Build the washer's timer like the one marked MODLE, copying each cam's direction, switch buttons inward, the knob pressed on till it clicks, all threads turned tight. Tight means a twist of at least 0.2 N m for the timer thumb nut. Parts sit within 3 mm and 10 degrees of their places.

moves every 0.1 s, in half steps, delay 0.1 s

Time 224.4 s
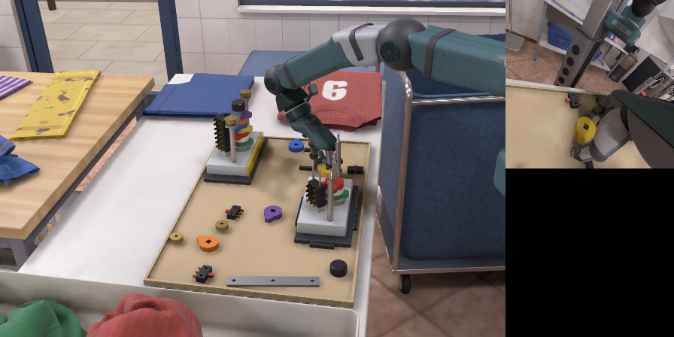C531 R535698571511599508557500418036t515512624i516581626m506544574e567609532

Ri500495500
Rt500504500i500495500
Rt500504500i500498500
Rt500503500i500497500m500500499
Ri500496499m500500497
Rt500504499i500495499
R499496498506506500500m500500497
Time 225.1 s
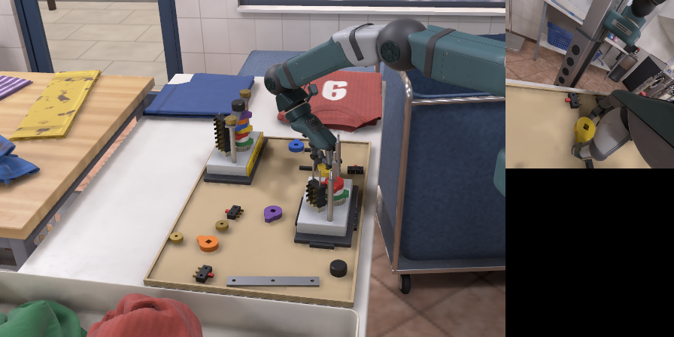C531 R535698571511599508557500418031t515514625i515577626m506544573e567609532

R501488497516516497500m500500497
R503480501531534496500m500500497
R504478505545556494500
R503482507555574496500
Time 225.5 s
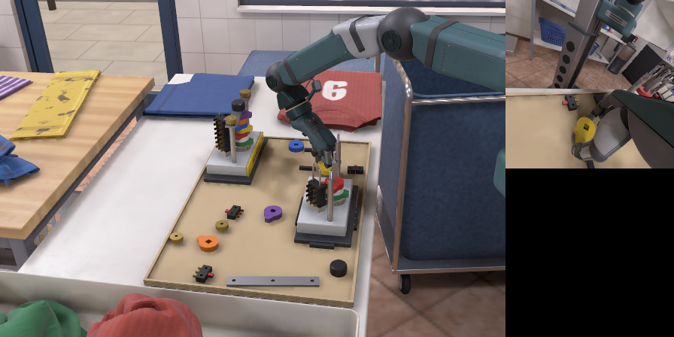C531 R535696571515597518547509412031t515514624i515576625m506544569e567602531

R505488511556584500500
R506492515552590504500
R508494518547594508500
R508496518542596513500
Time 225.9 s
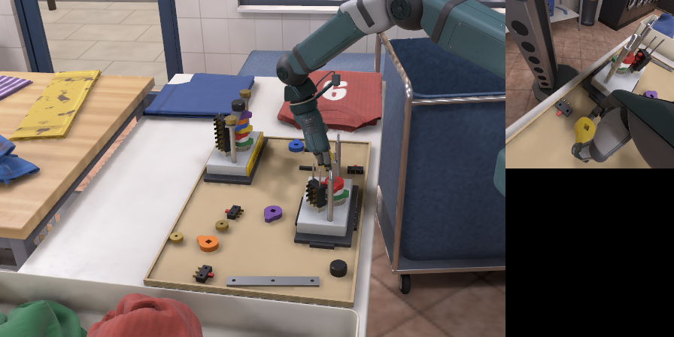C531 R536693574533585540493544411031t515514624i515576625m506544569e570587528

R509498520537598517500
R509498520533598521500
R508498523530598524500
R509498522525598528500
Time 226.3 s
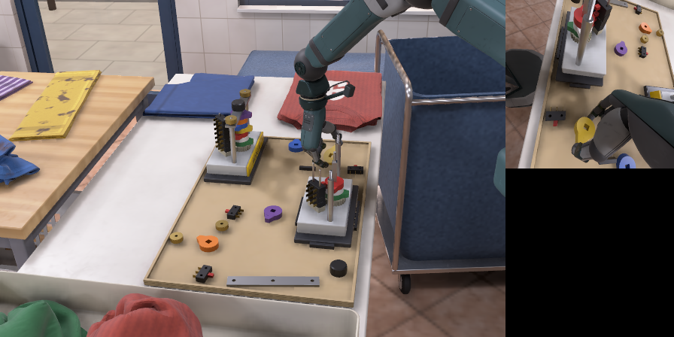C531 R538693578551579532436561452031t515514624i515576625m506544569e575577528

R511498521520598533500
R514500522517598536500
R514502522515596541500
R516504522512594545500
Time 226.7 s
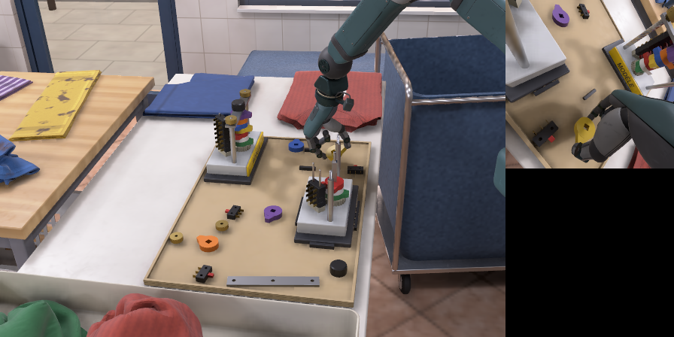C531 R541693582547588509413545518031t515514624i515576625m506544568e581570528

R519506520510592550500
R521510519507588552500
R520516516505580552500
R515518511502562545500
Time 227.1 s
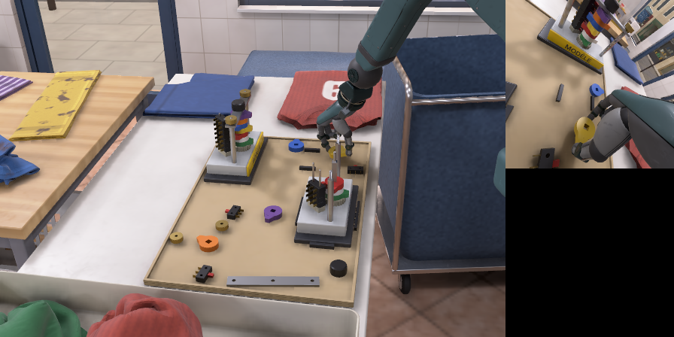C531 R543695585515599493434515574031t515514624i515576625m506544568e587566529

R510520504502540532500
R504516500505512511500
R497508499509482490500
R495500498516460476500
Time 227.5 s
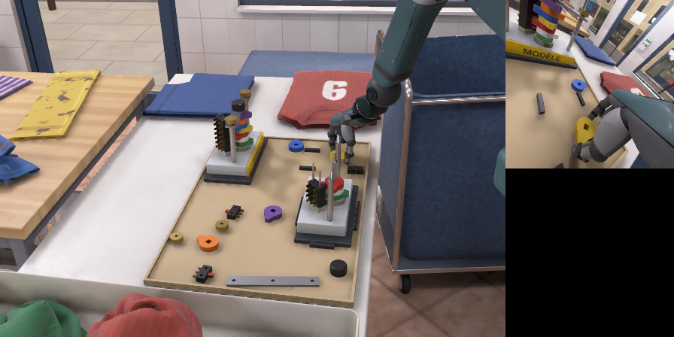C531 R545698587489599495458500591031t515514624i515576625m506544568e588568531

R494500496521450472500
R494500496521450474500
R496502495520458476500
R498502494515470485500
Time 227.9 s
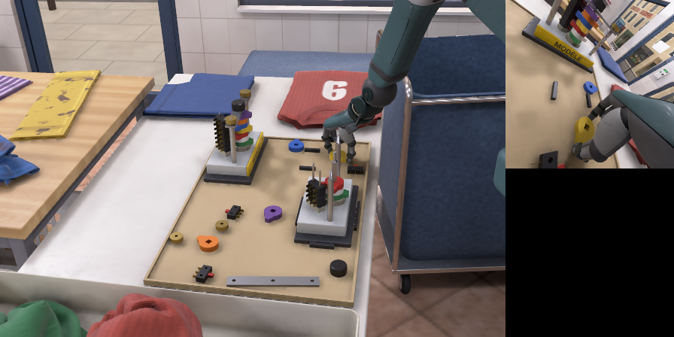C531 R544698587508599508432500573031t515514624i515576625m506544568e586568530

R498502496509484492500
R499502498503492497500
Rt498504500
R500502500500500500500
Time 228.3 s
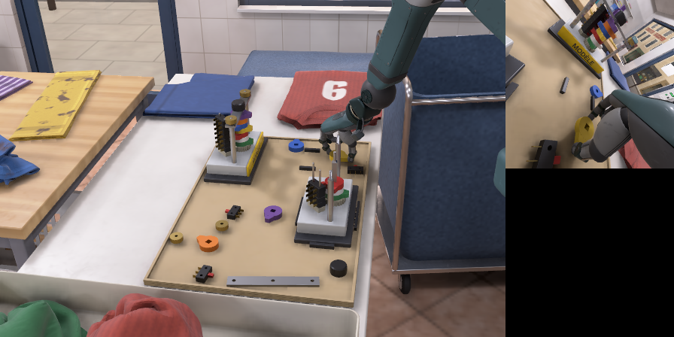C531 R544698586513598517422500562031t516514624i515577625m506544568e586568530

hold
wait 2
Rt500502500i500498500
Rt501500500i500499500
Rt500498500i500502500
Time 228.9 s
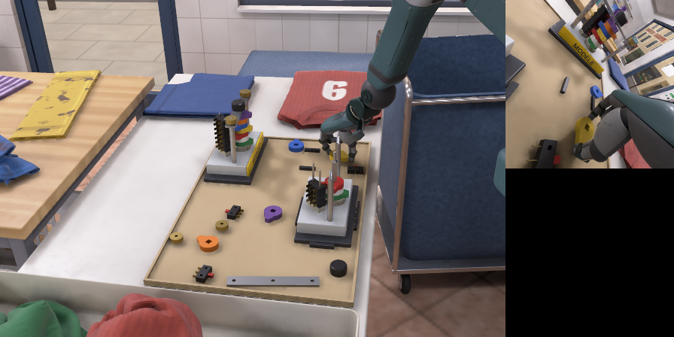C531 R544698586513598517421500562031t514514624i515576625m506544568e586568530

Rt500496500i500505500
Rt500494500i500508500m500500501
Rt501494500i501509500m500500503
Rt501496500i501509500m500500504
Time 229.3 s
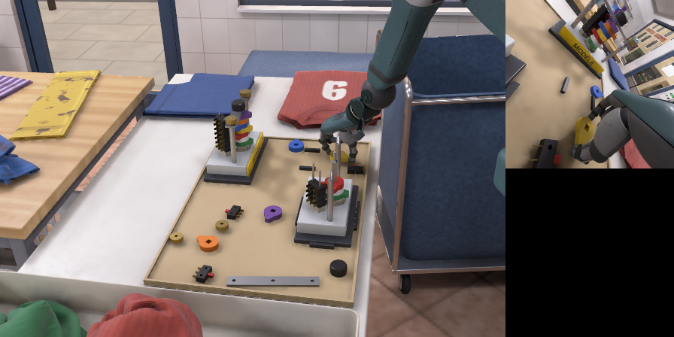C531 R544698586513598517421500562035t514511624i514579625m506544569e586568530

Rt501499500i501507500m500500504
Rm500500503
hold
hold
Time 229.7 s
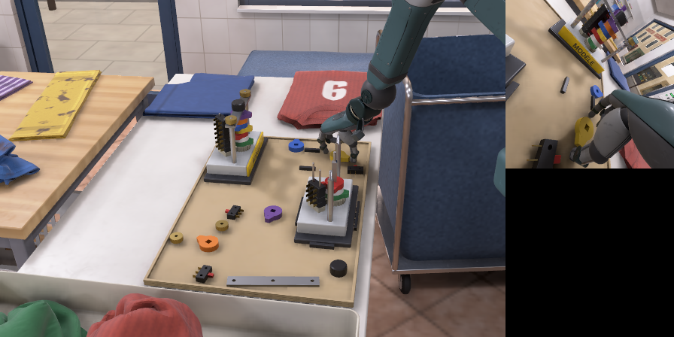C531 R544698586513598517422500562043t515507624i515587625m506544574e586568530

R500500500t501501501i500501501
R499492503495508504500t501504500i500497500
R500478504487522510500t500505500i500494500m500500498
R503472507479542522500t500504500m500500497
R506480508474562535500t500499500i499500500m500500501
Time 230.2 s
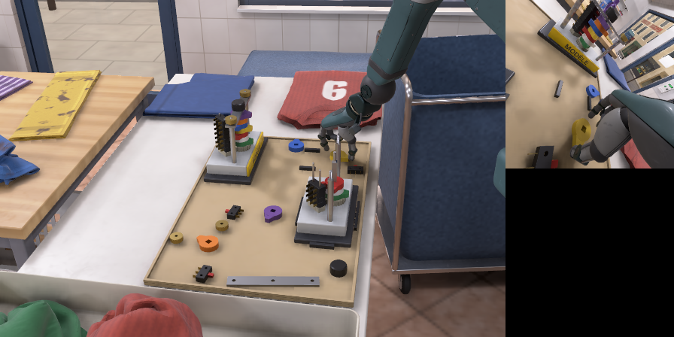C531 R544696587510599510429500570037t515511624i515583625m506544573e586567529

R506494508471574545500i500502500
R508504508474578552500
R509514505481566547500
R505522502491544534500
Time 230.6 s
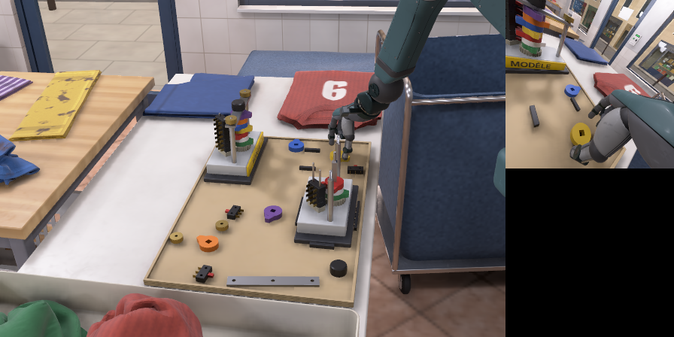C531 R544695588477597494474500596039t515510624i515584625m506544574e589566530

R503524501496524521500
R503516501
R503508501499504503500
hold
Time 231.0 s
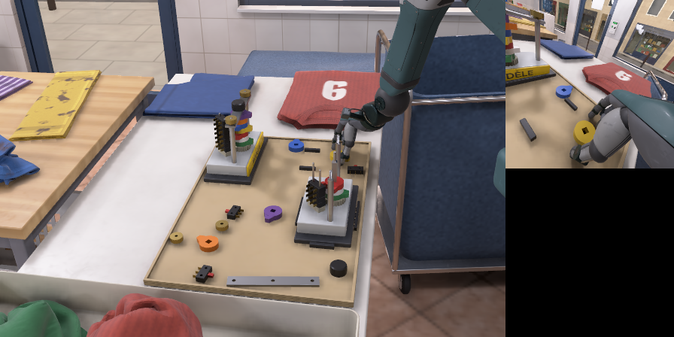C531 R544698588463593496489500599040t516509624i515584625m506544574e588570533

hold
hold
Rt499500500
Ri499500500
hold
hold
R502502499
R504502498
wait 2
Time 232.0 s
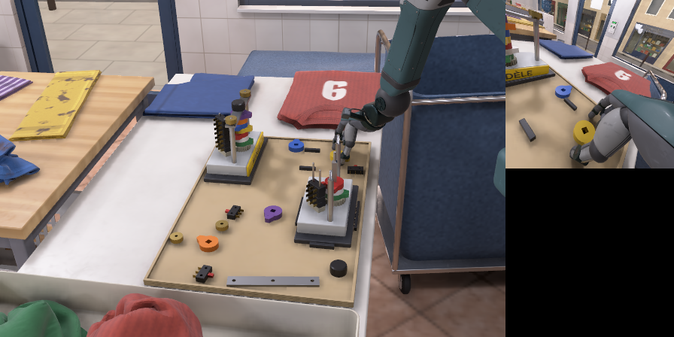C531 R544698588463593496490500599039t516509624i515584625m506544574e588570533

hold
Rt499505500i500495500
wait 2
Ri500495500
Rt499504500i500495500
Ri500495500
Rt500504500i500495500
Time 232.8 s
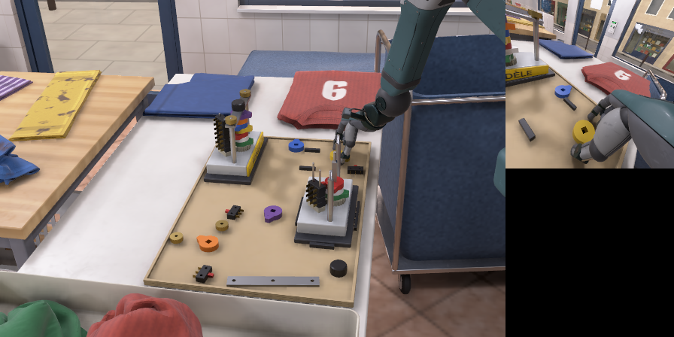C531 R544698588463593496490500599034t515512624i515580625m506544574e588570533

Rt500504500i500495500
Rt500504500i500495500
Rt500505500i500495500
Ri500495500
Rt500505500i500495500
R501504497500500500500t499505500i500494500
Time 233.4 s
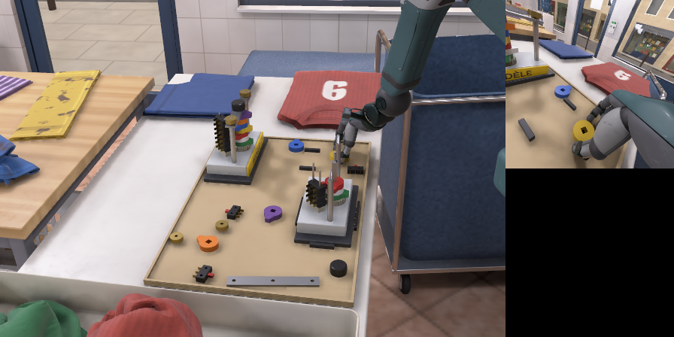C531 R544698588463593496490500599027t516517625i515575626m506544574e588570533

Rt499505500i500494500
Rt499505500i500493500
Rt499502499i500495499
Rt500505499i501493499m500500499
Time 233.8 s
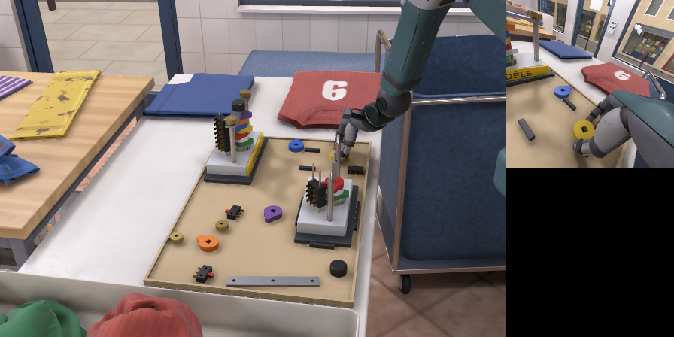C531 R544698588463593496490500599023t516520625i515572626m506544574e589570533

Rt500509498i501490497m500500497
Rt500512498i501487497
Rm500500497
Rm500500497
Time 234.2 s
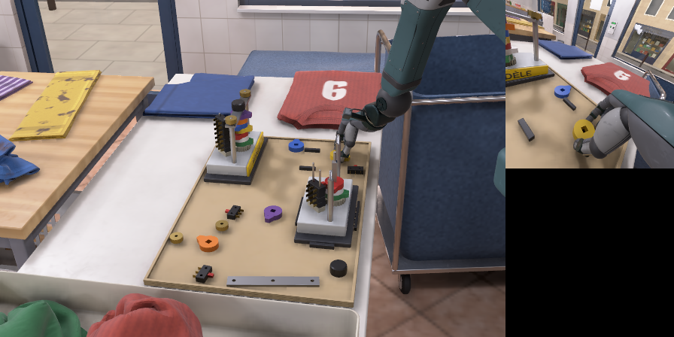C531 R545698588463593496490500599021t516521624i515571625m506544572e589570533

Rm500500497
Rm500500497
hold
Rt501511498m500500497
hold
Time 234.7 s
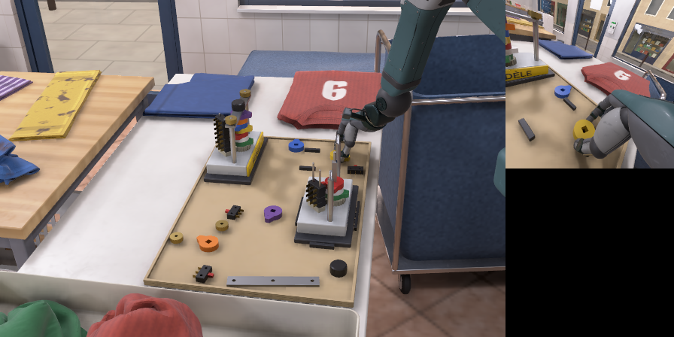C531 R544698588463593496490500599021t515521624i515571625m506544567e588570533

hold
Rm500500497
R499492498
R499472498
R499442492500498500500t501509498i502490498m500501499
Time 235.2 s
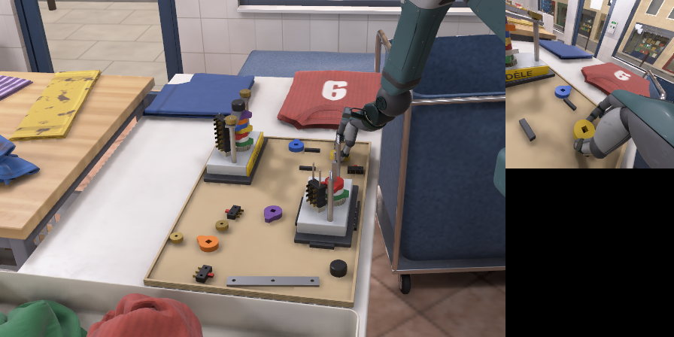C531 R544697588463593496490500599021t516521624i515571625m506544564e589569533

R497412484t500506499i501493499
R494396466500496500500t500505499i501494499m500501501
R491392447500492500500m500500502
R487400429500488500500t501507499i501492499
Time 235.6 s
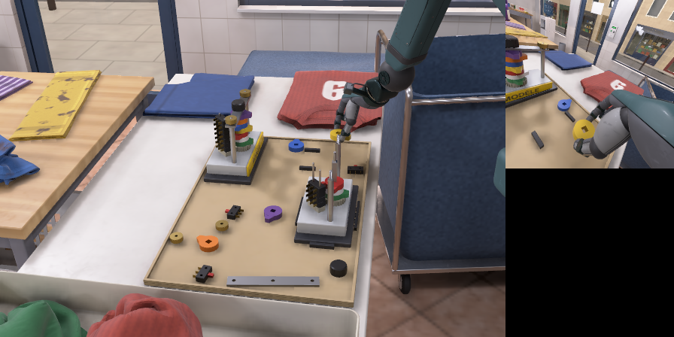C531 R544679583463593495488500599022t515521624i515571626m506545564e593556524

R485410413500486500500t501508499
R481424399500484500500t501509499i501491498m500500499
R479438389499480498500t501510498i501490497
R478454381497478499500t501511498i501488497m500500498
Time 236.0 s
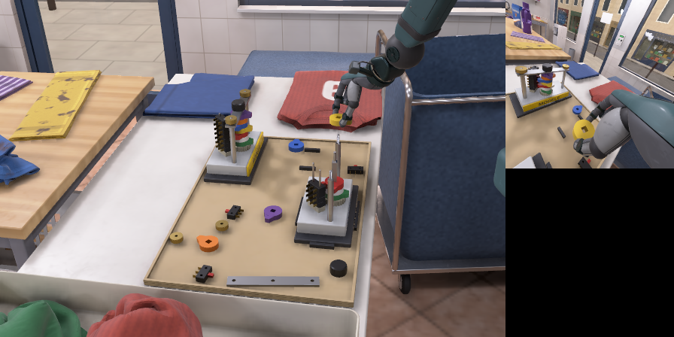C531 R541661564463593492477499597022t516521624i515570626m506545565e600542506

R476466376498476501500t501512498i501489498
R476478376498476501500
R476492382498474501500
R478506403499478498500
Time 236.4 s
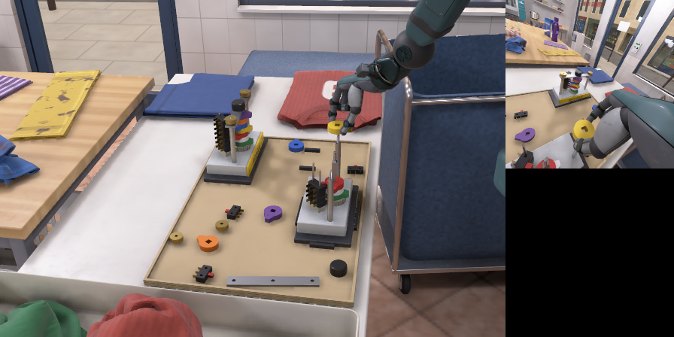C531 R537654540465593486462499592021t516521624i515570626m506544563e606534491

R484516431498484501500
R488516457498490501500
R492512477t500509499i501490498
Rt500506499i501493499
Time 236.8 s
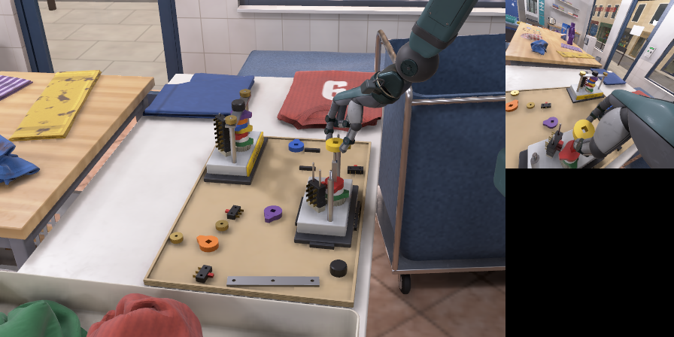C531 R535657527467593482452500588021t516521624i515570626m506544563e606534487

Rt500505499i501495499m500500501
Rm500500502
R499500498m500500503
hold
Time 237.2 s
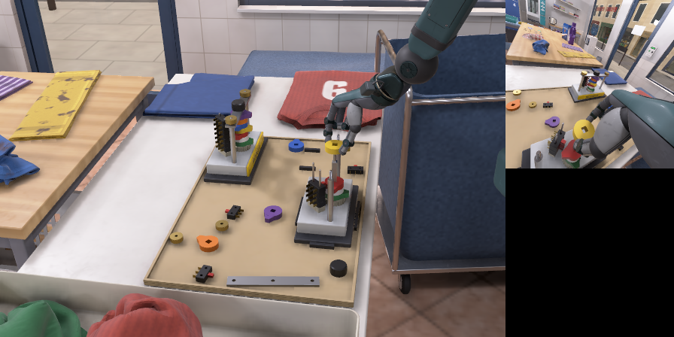C531 R535657527467593482452500588022t516520624i515571626m506544564e605534487

hold
hold
R501504502498502501500
R501508502496506502500
R501518502496506502500
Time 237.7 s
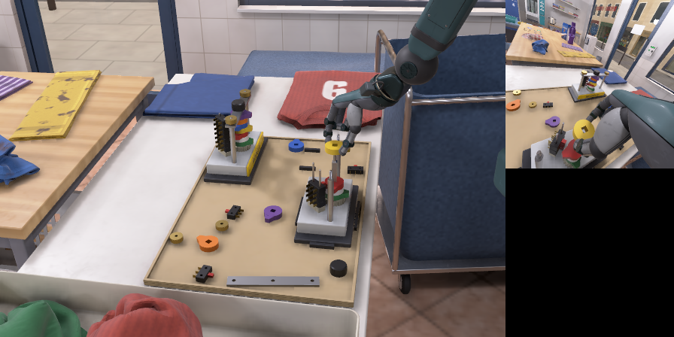C531 R535658527467592482453501588022t516520624i515571626m506544566e605534487

R500528500
R500534500
R500536500
R500544500
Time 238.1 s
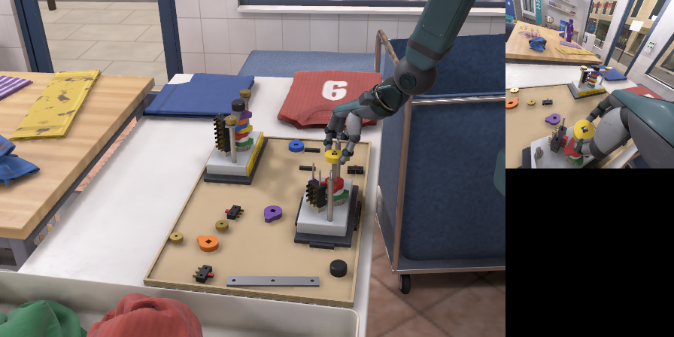C531 R535664527466592481455502589022t516520624i515571626m506544566e600536491

R500554500
R500554500
R500544500
R502524499
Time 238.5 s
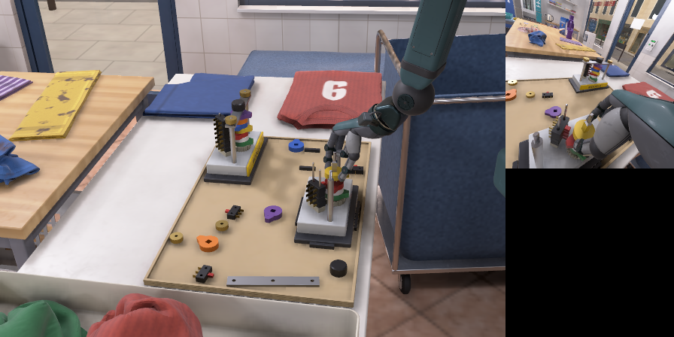C531 R535674527466592481455502589022t515520624i515571626m506544566e591542497

hold
hold
hold
Rt501503500i500497500
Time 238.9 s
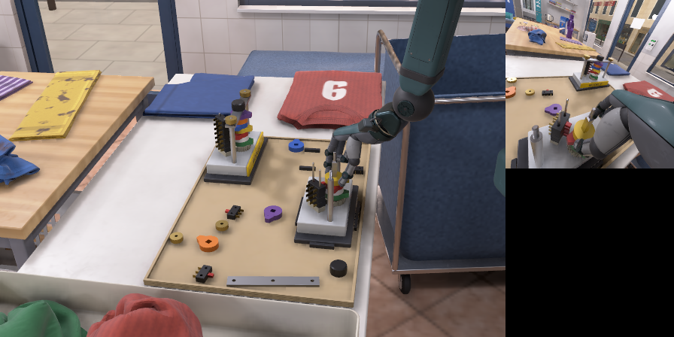C531 R535676527465592481455502589022t515520624i515571626m506544566e588544499

Rt500499500i500499500
Rt500498500i500502500
Rt500496500i500504500
Rt500494500i500508500m500500502
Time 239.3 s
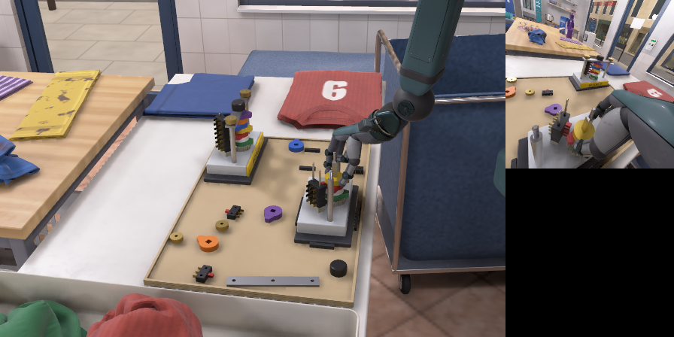C531 R535676527466592481455502589025t515519624i515572626m506544566e588544499

Rt500495500m500499505
Rt500498500i500504500m500500506
Rm500500505
Rm500500504
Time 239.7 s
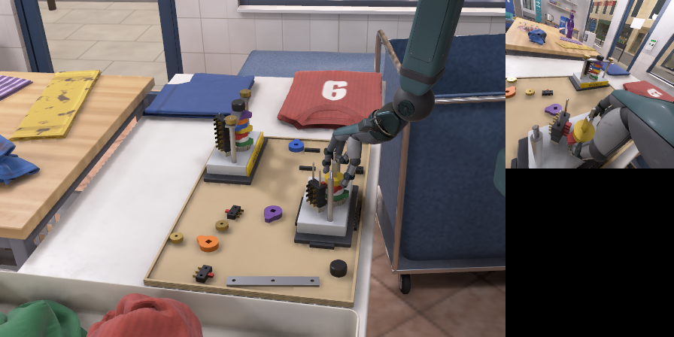C531 R535676527466592481455502589032t515514624i515579626m506544571e588544499

hold
R500486500
R500460500
R489434500500498500500
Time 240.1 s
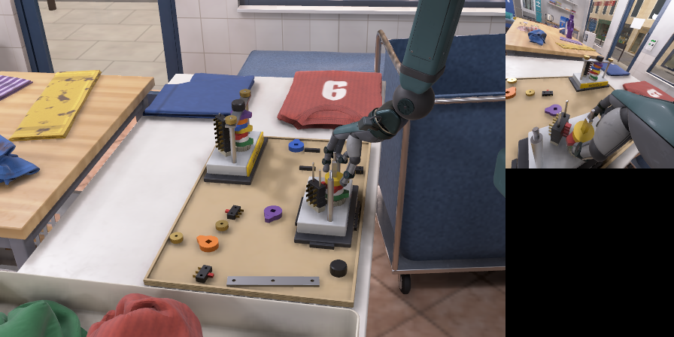C531 R535674527466592481455502589032t515515624i515579626m506544574e589543499

R471418499500494500500
R440434497498490496500
R404468495497484493500
R383504495496482491500
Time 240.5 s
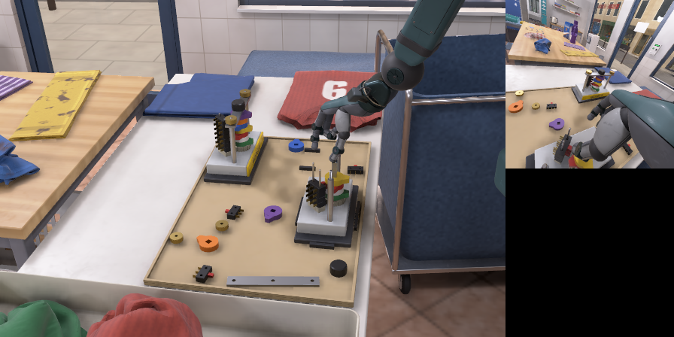C531 R527660527468592479450503587032t515515624i515579626m506544574e599537490

R378530495497482488500
R388552493497484488500
R399572493497484488500
R419590493498488490500
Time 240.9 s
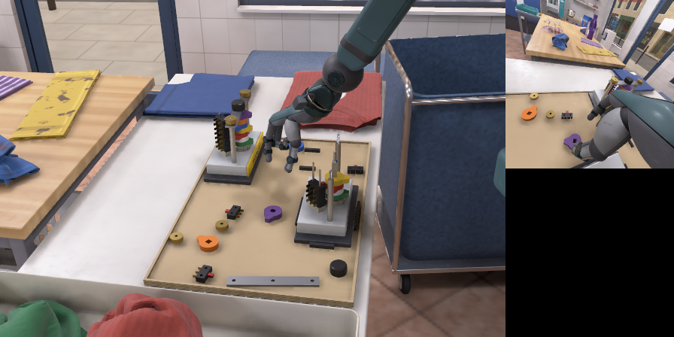C531 R503668525480594473440510580032t515515624i515579626m506544574e584545494

R442602496499492492500
R466592497500494494500
R485572500
R496546500500500500500
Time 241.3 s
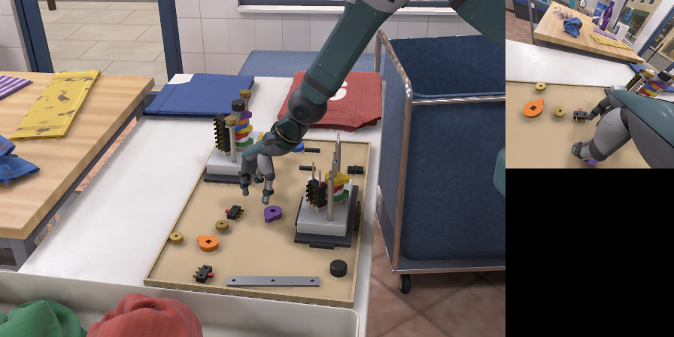C531 R492686525488595471436515575032t515515624i515579626m506544574e568560499

R500524500
R502508499500500500500
hold
R501502502
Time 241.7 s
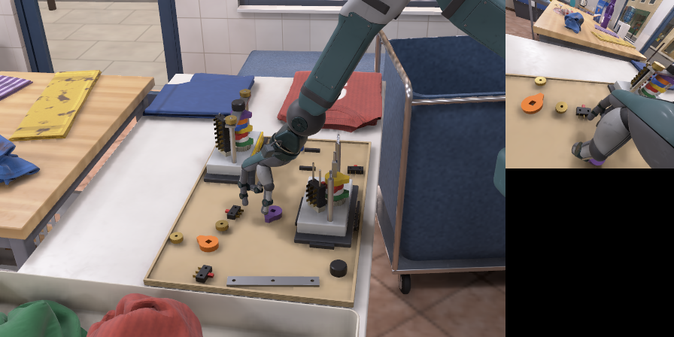C531 R492691525488595471436515575032t515515624i515579626m506544574e564565500

hold
R500500500
hold
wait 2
R502518499
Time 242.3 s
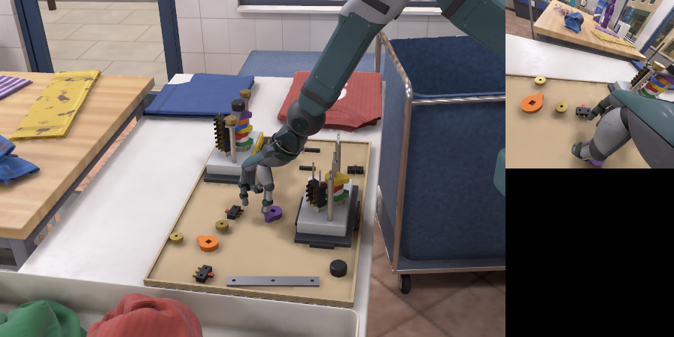C531 R492691525488595471436515575032t515515624i515579626m506544574e564565500

R504534498
R504532498
R502518499
R500506500
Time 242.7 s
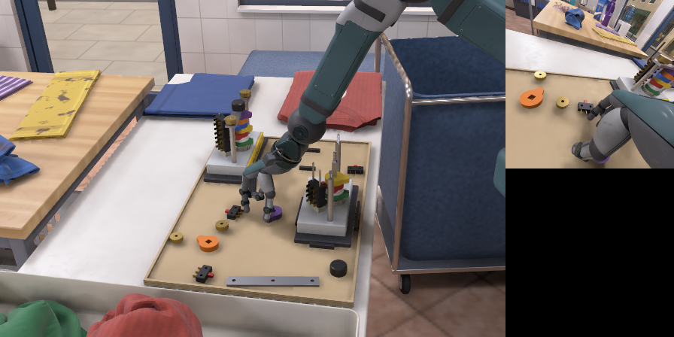C531 R493696524488595470436515575032t515515624i515579626m506544574e562568501

R496502502
R485502506
R473500514
R467500518i500500499
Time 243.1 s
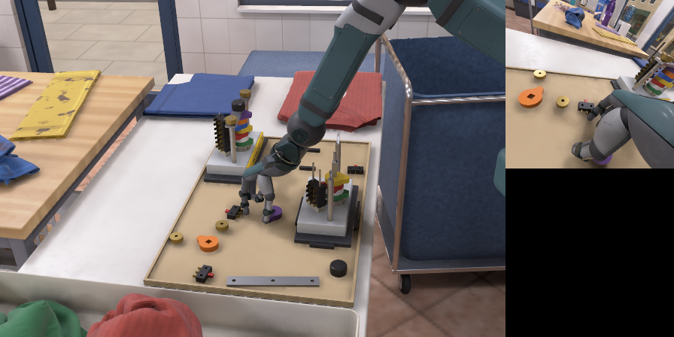C531 R491697525488595471436515575031t515515624i515578626m506544574e562569502

R467500518i500501499
R468500518
R472500516i500501500
R482500510
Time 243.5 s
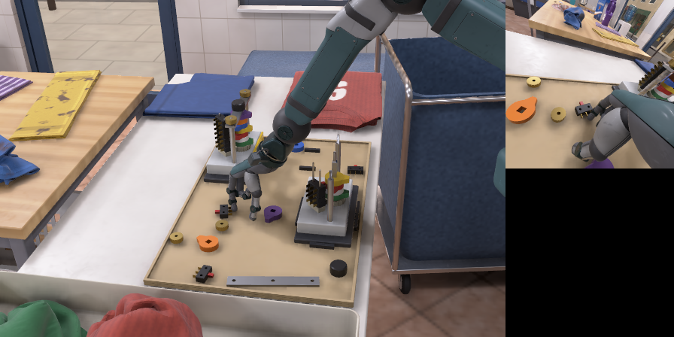C531 R485697529488595471436515576031t515515624i515578625m506544574e560573503

R493498503
R500480500501502502500
R498464501500504504500
R483470507499516522500
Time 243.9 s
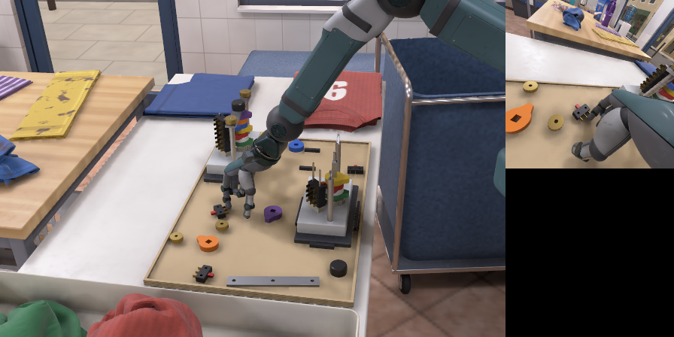C531 R482696530487595471436515576032t515515624i515579625m506544574e559573503

R466486517497526540500
R464498517496526541500
R471500512495518530500
R482498508497510519500
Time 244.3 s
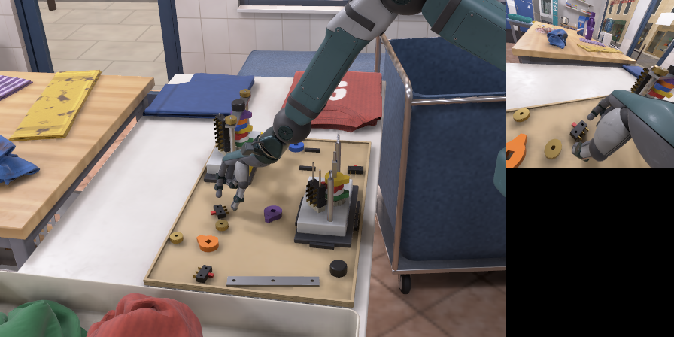C531 R476691533463589472446504584032t515515624i515579625m506544574e560573503

R491500504499504509500
hold
hold
hold
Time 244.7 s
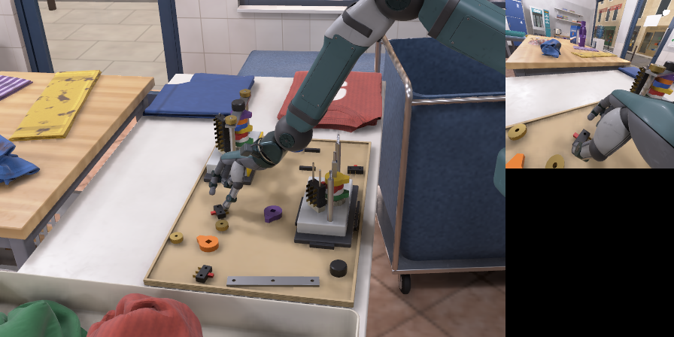C531 R473691534455585473450500586032t515515624i515579625m506544574e559575504

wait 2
R512498497495502493500t500503500i500498500
R523498492491502484500t500507500i500494500m500500498
R528496490486504478500t500502500i500498500m500499500
R528498490485504474500t500499500i500501500m500500501
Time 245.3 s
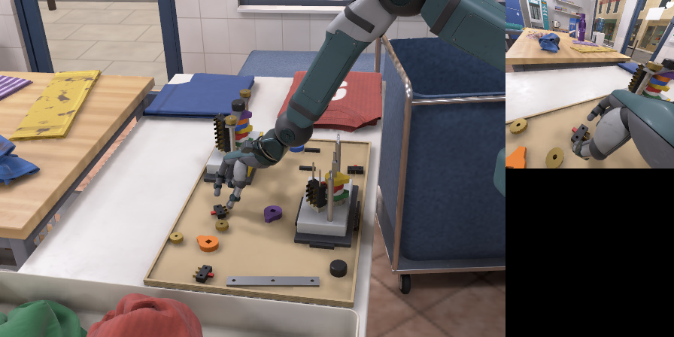C531 R476691533460587470451507587026t515518624i515576625m506544573e560574503

R525496492488502477500m500500501
R521498493490502482500
R513498495495502489500
R506498498498500494500
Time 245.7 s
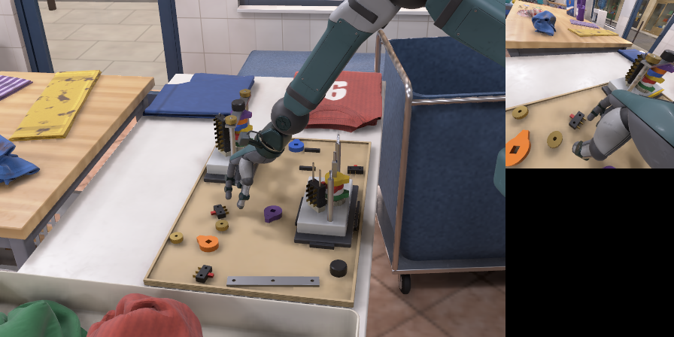C531 R482691531472589463455522587029t515516624i515578625m506544574e561570503

R502500499
hold
hold
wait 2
R499518498
